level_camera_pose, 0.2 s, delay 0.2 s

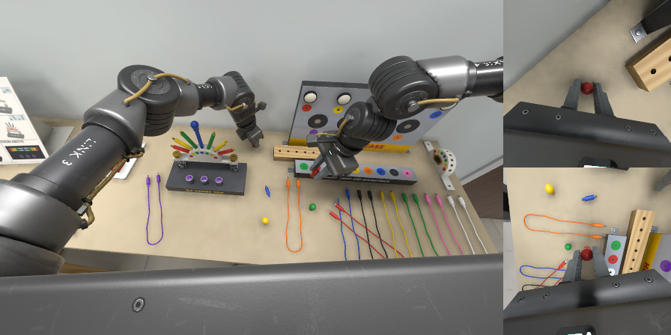R 187 494 300, -23 97 2, -26 -8 96, 21. L 10 620 515, 21 97 15, 57 0 -82, 24. Base. Camera 640, 0 84 54, 100 0 0
R547624325477597502474492596021 L503655379521597515557500418024 B500500500

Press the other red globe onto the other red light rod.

R525612333443582505479480596000 L502655379521597515557500418000
